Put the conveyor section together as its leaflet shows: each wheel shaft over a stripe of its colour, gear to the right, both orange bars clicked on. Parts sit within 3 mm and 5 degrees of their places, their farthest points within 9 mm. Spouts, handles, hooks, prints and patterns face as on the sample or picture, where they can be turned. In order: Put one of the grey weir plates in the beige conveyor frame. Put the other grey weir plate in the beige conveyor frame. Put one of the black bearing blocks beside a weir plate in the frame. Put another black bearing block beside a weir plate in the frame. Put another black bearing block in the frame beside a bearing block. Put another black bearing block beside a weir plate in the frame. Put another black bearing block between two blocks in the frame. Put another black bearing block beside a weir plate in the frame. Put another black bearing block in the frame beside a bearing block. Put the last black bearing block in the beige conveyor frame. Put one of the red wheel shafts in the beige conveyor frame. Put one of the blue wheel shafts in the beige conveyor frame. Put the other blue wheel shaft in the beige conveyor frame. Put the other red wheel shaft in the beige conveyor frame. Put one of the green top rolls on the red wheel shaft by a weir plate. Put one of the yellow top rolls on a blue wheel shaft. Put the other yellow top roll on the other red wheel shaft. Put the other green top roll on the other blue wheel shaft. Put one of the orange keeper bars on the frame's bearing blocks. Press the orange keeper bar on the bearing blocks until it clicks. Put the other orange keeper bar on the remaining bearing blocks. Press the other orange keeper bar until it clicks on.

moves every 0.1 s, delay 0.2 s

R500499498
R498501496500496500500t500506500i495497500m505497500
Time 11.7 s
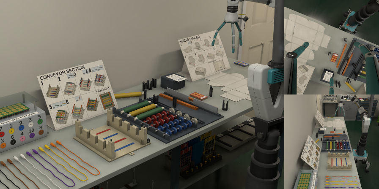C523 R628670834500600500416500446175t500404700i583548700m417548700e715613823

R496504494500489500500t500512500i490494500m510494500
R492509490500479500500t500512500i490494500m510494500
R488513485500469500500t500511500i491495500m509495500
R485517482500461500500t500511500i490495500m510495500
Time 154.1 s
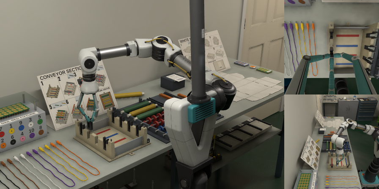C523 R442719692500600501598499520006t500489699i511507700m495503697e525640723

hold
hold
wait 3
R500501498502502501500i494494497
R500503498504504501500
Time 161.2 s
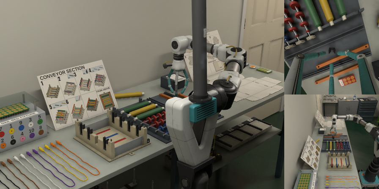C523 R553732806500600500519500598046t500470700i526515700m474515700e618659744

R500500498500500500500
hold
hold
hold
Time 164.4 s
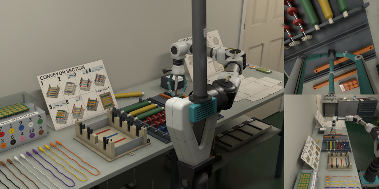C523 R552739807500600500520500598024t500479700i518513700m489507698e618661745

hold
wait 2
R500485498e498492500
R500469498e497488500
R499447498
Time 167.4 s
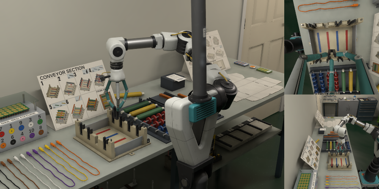C523 R470710707501600500488500599024t500479700i519512700m490506697e555638740

R459512445500494501500e451504470
R472521462e466509480
R484527478
R493521491
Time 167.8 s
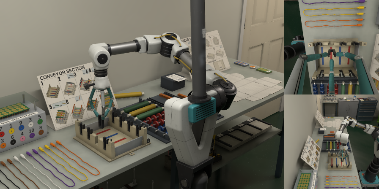C523 R454713687501600500481500598024t500479700i519512700m490506697e535637729

R499512496
R500504498
hold
hold
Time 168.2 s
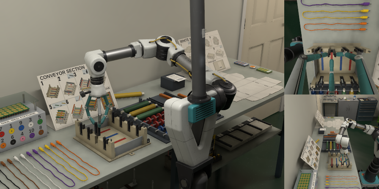C523 R452719684500600500480500598024t500479700i519512700m490506697e529640727

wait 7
R500500499
hold
hold
R500502499
R500505499500501499500
R501508499
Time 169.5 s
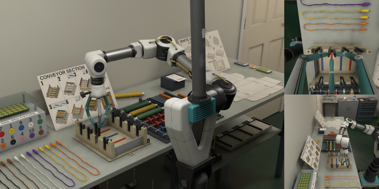C523 R452720684500600500480500598024t500479700i519512700m490506697e529641727

R500510498
R500514498
R500517498
R500519499
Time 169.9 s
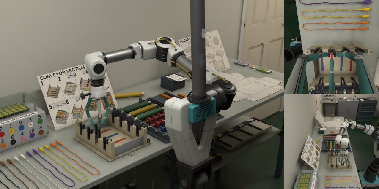C523 R452722684501600500481500598024t500479700i519512700m490506697e529642727

R500519499
R500518498
R500515498
R500510498
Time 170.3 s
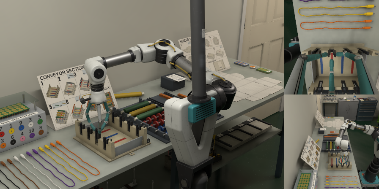C523 R452728684501600500481500598024t500479700i519512700m490506697e528645728

hold
R500501499
hold
hold
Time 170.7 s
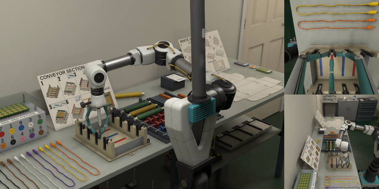C523 R452732684501600500481500598024t500479700i519512700m490506697e528647728

Rt500503499i496495499
Rt500501500i500500501
Rt500499500i501500500m499501500
Rt500498500i502501500m498501500
Rt500498500m497502500
Rt500497500i502501500m497502500
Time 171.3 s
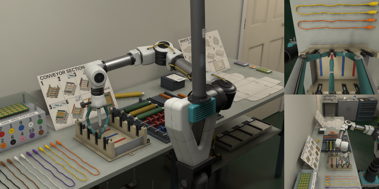C523 R452732684501600500481500598026t500478700i520513701m489506697e528648728

Rt500494500i505502499m490505501
Rt500495499i503501499m490505501
Rm492505501
Rm496503501
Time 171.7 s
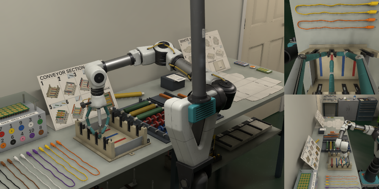C523 R452732684501600500481500598034t500474700i523514700m485509698e528648728

Ri500499500
Rt500501501
hold
hold
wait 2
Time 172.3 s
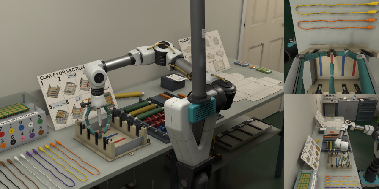C523 R452732684501600500481500598043t500472700i525514700m476514699e528648728

R500487499t500495500i504502500m495503501
R503476500500501500500t500489500i509505500m490505501
R514469508500507501500t500485499i513508500m486508500
R529470518500514500500t500483500i515509500m485508500e533480517
R544479531500523500500t500483500i516509500m485509500
R556488539500529500500t500484500i515508500m485508500
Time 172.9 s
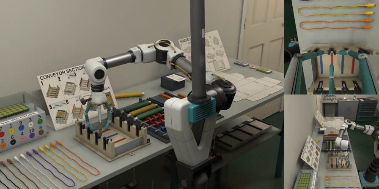C523 R453727685501600500483500598063t500461700i533519700m467519700e529645729

R563496543500533500500
R566498545500534500500i505503500
R566499545500535499500e575500526
R566499545500535499500e576500520
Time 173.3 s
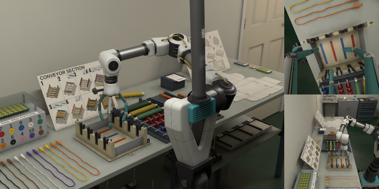C523 R469722697500600500512500599104t500441700i551529700m449529700e548640738

R566500545500535499500e578502515
R565500545500534499500e580505511
R565500545500534499500
R565499545500533499500
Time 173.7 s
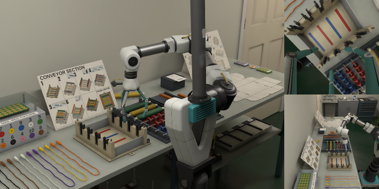C523 R491722712499600500549501587107t500440700i552530700m448530700e573640745

R566499544500533499500
R566499545500533499500e580519492
R566500545500534500500e576520486
R563502543500533499500
